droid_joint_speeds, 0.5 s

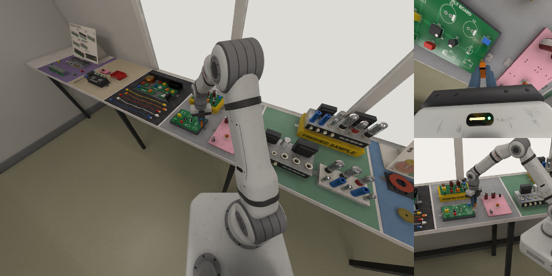R joints -20 35 100 -1 44 11, 578 183 74, 0 -1 -100, 15 -99 1, 11. Torso joints 521. Base. Head 0 53. Camera -2 150 682, 60 0 -80, 0 -100 0

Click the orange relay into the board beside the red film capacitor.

[-0.20, 0.17, -0.30, 0.00, 0.13, -1.15, 1.00, 0.000, 0.000, 0.000, 0.000, 0.00, 0.00]
